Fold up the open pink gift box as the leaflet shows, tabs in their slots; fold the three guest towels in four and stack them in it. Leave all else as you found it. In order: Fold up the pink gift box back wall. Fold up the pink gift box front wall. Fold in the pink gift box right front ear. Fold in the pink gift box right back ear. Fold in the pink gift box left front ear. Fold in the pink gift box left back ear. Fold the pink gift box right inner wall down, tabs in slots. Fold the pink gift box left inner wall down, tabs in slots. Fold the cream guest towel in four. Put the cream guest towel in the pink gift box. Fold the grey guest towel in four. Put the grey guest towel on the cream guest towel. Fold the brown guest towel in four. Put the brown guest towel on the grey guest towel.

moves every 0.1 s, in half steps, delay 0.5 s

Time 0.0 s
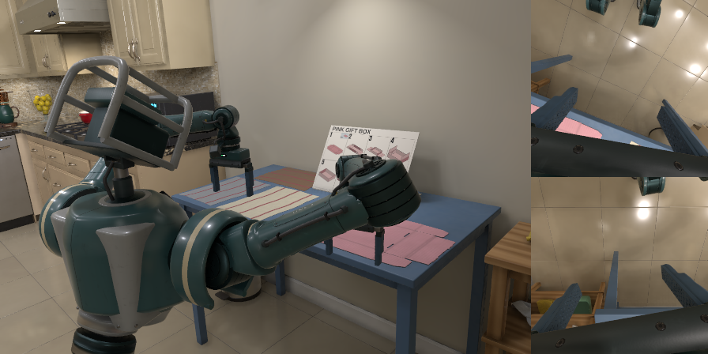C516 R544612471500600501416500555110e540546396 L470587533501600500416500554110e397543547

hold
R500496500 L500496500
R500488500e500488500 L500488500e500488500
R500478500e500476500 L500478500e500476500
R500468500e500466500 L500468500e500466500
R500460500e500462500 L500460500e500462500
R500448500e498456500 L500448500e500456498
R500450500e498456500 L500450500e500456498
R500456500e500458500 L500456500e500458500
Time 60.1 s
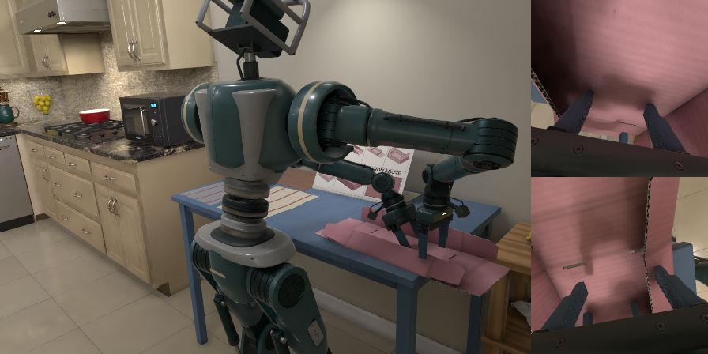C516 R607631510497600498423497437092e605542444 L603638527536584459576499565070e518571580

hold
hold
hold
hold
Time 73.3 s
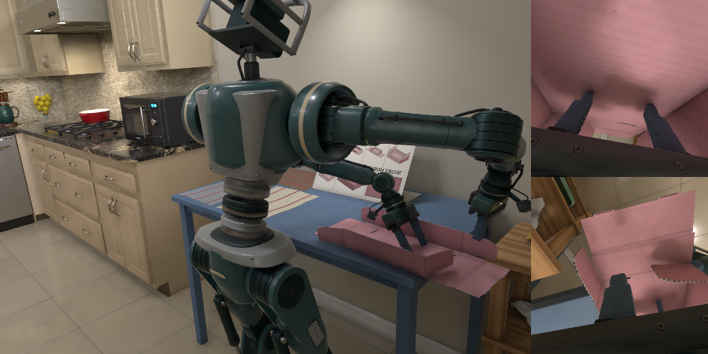C516 R633618501487598516423500437000e601536435 L602638527536584459576499565070e518571580

R575510556
R544530532
R513552508
R497562494
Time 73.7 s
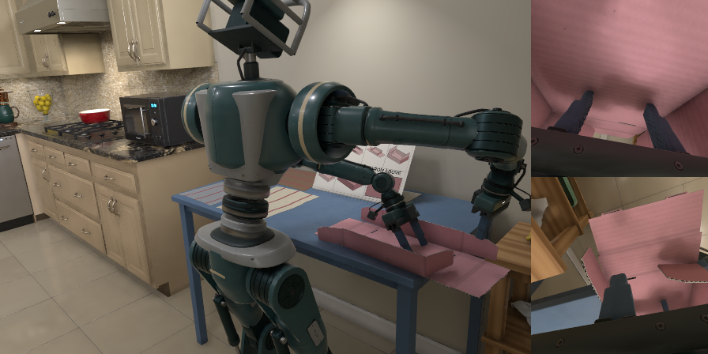C516 R639619506486598516423500437000e605537442 L602638527536584459576499565070e518571580

R491558491
R484536484
R477514473
R474502470
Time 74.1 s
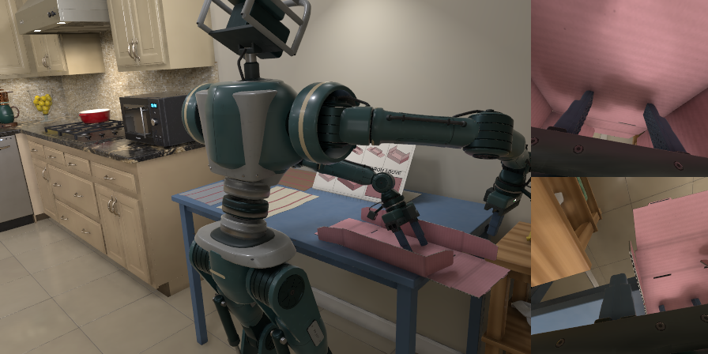C516 R649627514486598516423500437000e609541456 L602638527536584459576499565070e518571580

R473502474e492484469
R470502480
R468502484
R461502487
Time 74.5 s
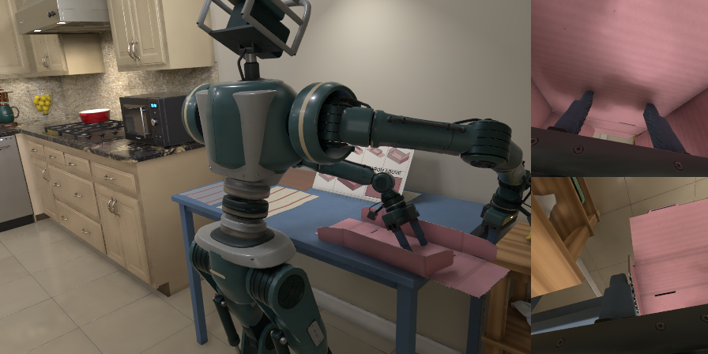C516 R646633511487598516423500437000e608544453 L602638527536584459576499565070e518571580

R459502492
R458500500
R455500506
R456500514
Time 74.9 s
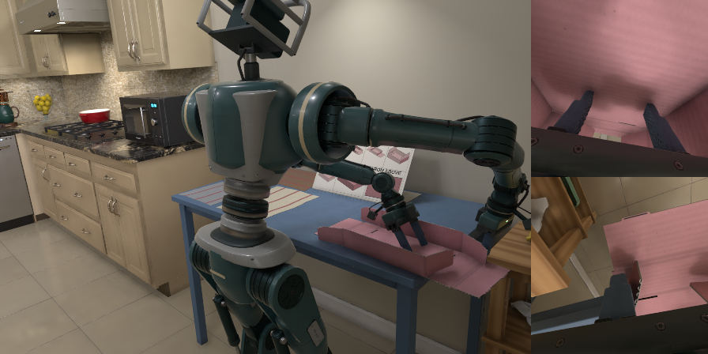C516 R639633506487598516423500437000e606541446 L602638527536584459576499565070e518571580

R459502523
R464502526
R468502528
R476502531
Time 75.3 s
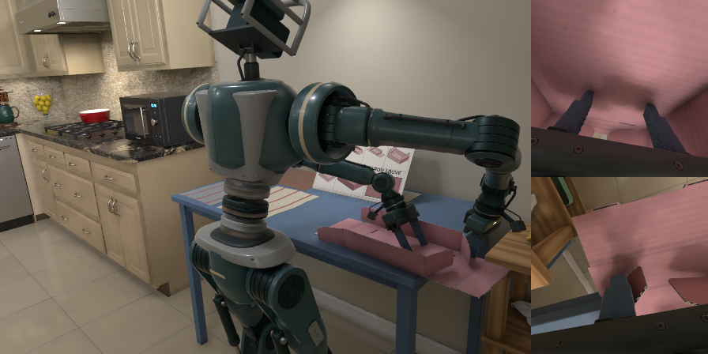C516 R630633505487598516423500437000e604540441 L602638527535584459576499565070e518571580

R481502534
R485500534
R487500535
R492500533
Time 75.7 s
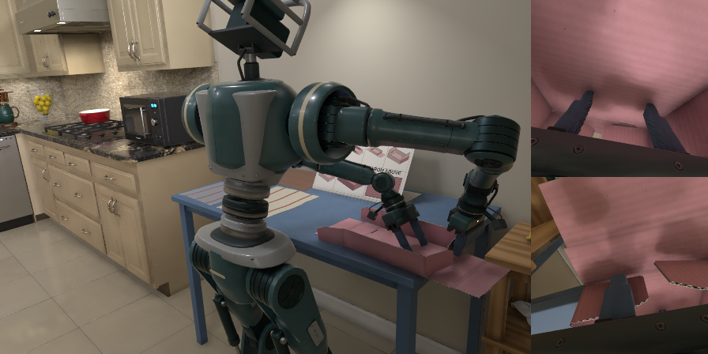C516 R622633510487598516423500437000e604541442 L602638527535584459576499565070e518571580

R496502534e510496528
R500502530e510498530
R503500527
R503502521
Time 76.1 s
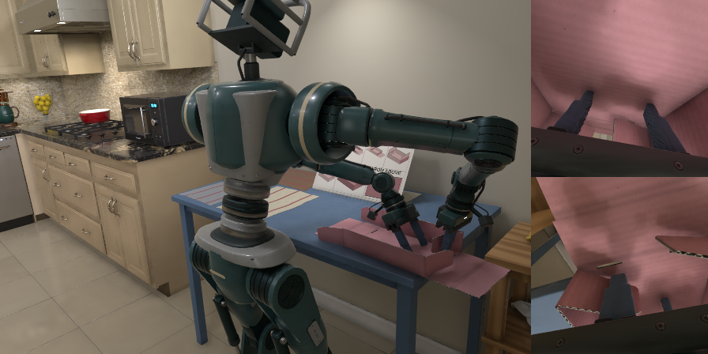C516 R618633518487598516423500437000e606542447 L602638527535584459576499565070e518571580

R506502515
R505502509
hold
R503502506
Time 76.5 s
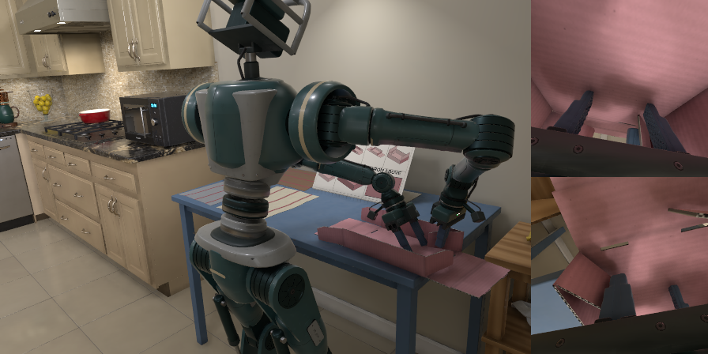C516 R617633524487598516423500437000e608542452 L602638527535584459576499565070e518571580

hold
hold
hold
hold
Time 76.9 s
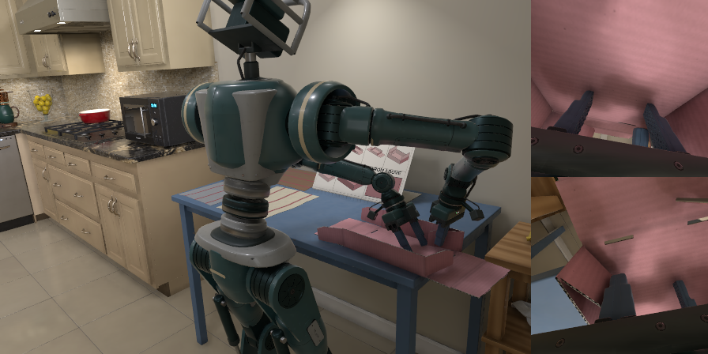C516 R618633526486598516423499437000e608542454 L602638527535584459576499565070e518571580

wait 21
R501502504
hold
hold
hold
hold
hold
hold
hold
hold
hold
hold
hold
hold
hold
hold
hold
R501502490
R501502474
R502502458
R502502452
R510502453
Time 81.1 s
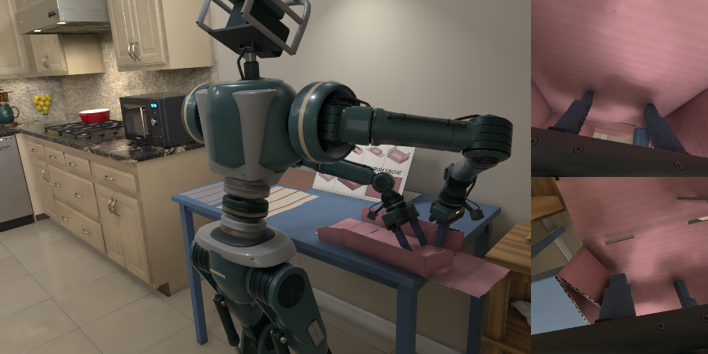C516 R618633526487598516423500437000e608542454 L602638527536584459576499565070e518571580

R518502454
R526500459
R531500464
R534502470
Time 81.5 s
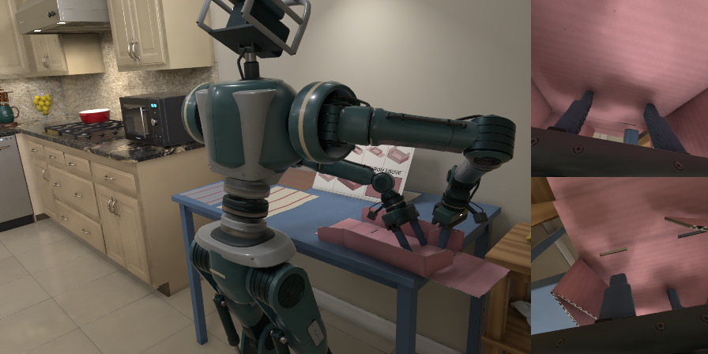C516 R618633517487598516423500437000e606541447 L602638527536584459576499565070e518571580

R534502470
R526490459
R513480445
R504474440
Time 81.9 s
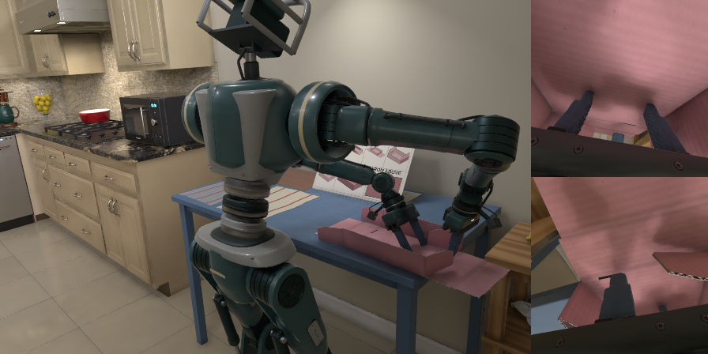C516 R623633509487598517423500437000e604540442 L602638527536584459576499565070e518571580

R501476444
R503486466
R502498488
hold
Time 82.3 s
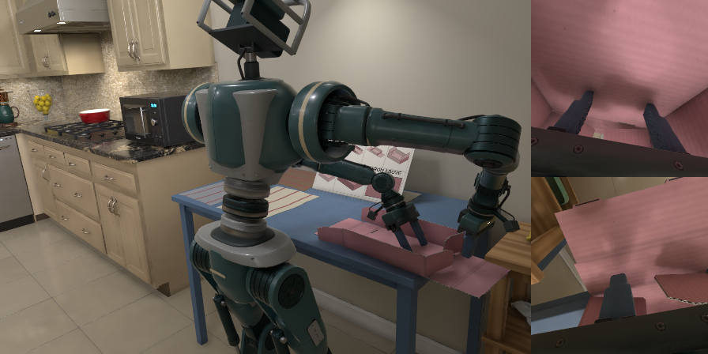C516 R628630499487598516423500437000e601539436 L602638527536584459576499565070e518571580

hold
R496490503498500500510 L494508501
R491478507498500500508 L492498503
R489472511498500498500 L491488505
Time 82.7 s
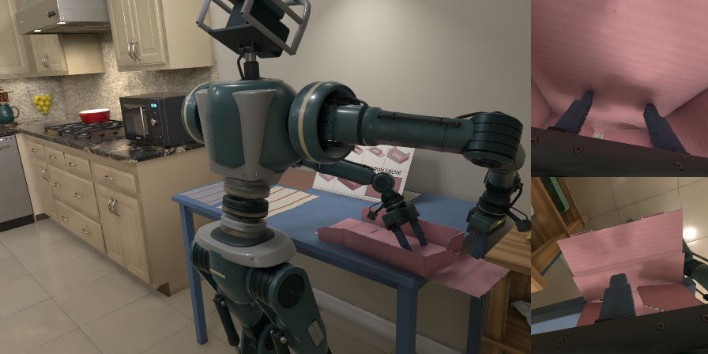C516 R628627493487598516423500437000e598537430 L602638527535584459576499565070e518571580

R487472510496500497504 L491478507500500502493
R487474510 L477468519503502504500
R486476512498500498513 L463462533509502507486e490472557
R476482525 L457460539509502507500e490466561
R464488540500500500518 L455460538509500507494
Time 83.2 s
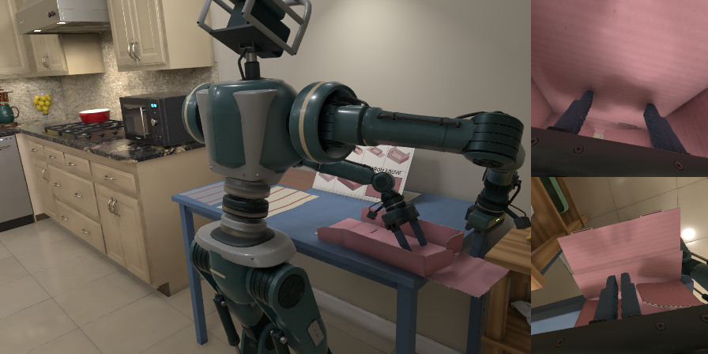C516 R627624494487598515423500437006e597536429 L601637527534585460577500564070e518571582

R460492545 L455458538509500509500
R458494545500500500518 L453460538511502510490
R458494545e519496525 L441470536513502510500
R457496547500500500511 L429480537515500512489
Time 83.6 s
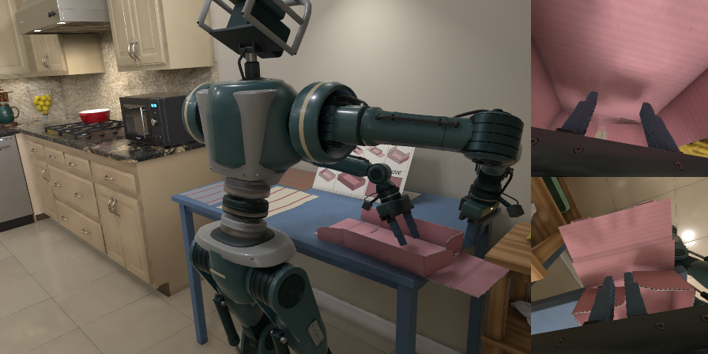C516 R624619496489598514423500437023e596536428 L596630532531587463577500564056e516566592

R457504553 L423486536514500514500
R454518554500500502507 L421488536514502514489
R454522556 L420486538515502512500
R454522556500500500506 L423488534513500512493e473472537
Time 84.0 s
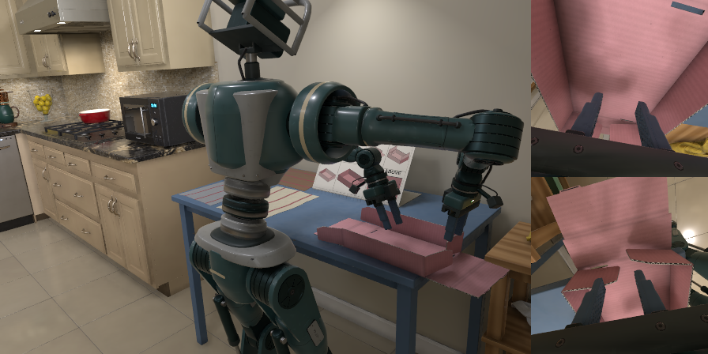C516 R615617506489598514423500437050e599536432 L586621540526591469577499563040e512559603

R454522556 L429494519509500509500e474484529
R457522553 L433502501503500504495e475496521
R471530535 L439506492
R488538515 L439506492
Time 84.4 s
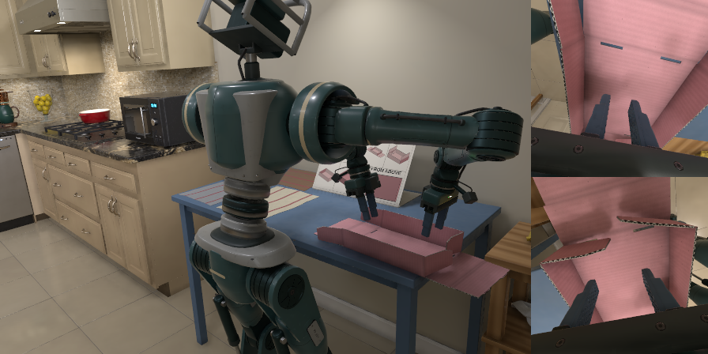C516 R605619517489598513423500437064e604537442 L569618547518596479578500563020e506554612

R498542502 L439504492
R500542502 L441504492500500500490
R498542502 L441506492
R497538504 L443506492500500502500
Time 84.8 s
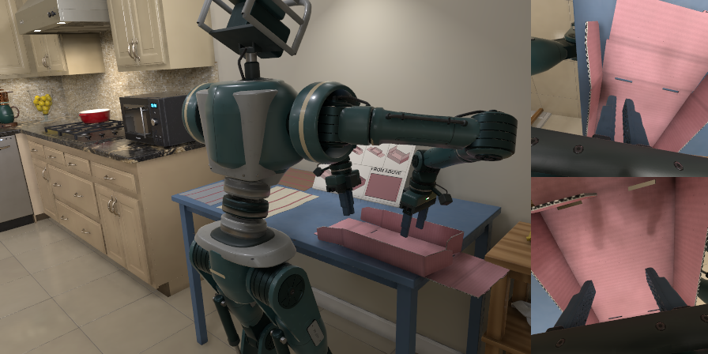C516 R596624528489599513423500437070e608540453 L554616550514598484577500563010e500552617

R500530502 L465504493
R500520500 L488500496
R500516498
R500518498
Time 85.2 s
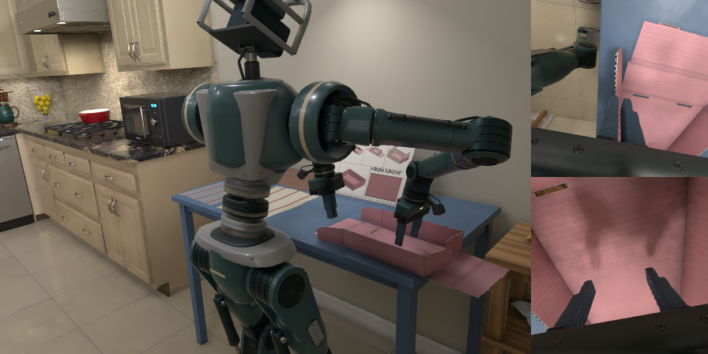C516 R595633530489598513423500437070e609545456 L541617548514598484577499563000e494554621

hold
R500518498
hold
hold
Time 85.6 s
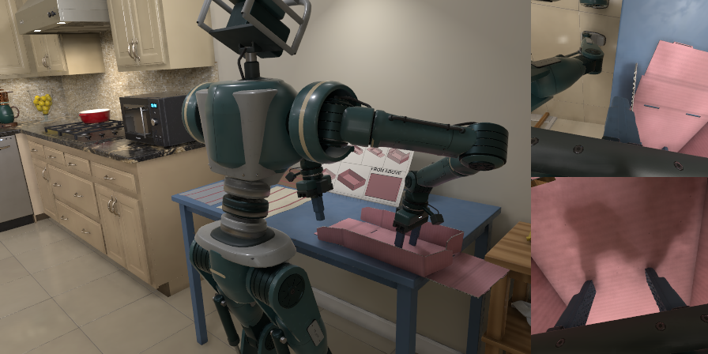C516 R595638530489598514423500437069e609546458 L535618547513598484577500563000e492555621

hold
hold
L504502503
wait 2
L502500500
hold
L502504500
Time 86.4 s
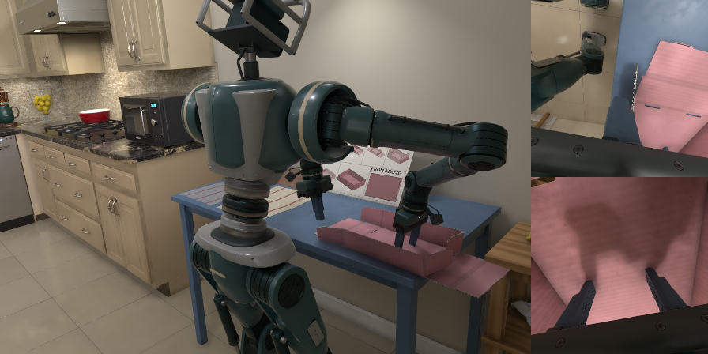C516 R595638530489599514423500437069e609547458 L535618547513598484577500563000e492555621

L500520502
L500540502
L503548504
L505548507
L507546507
L511544510
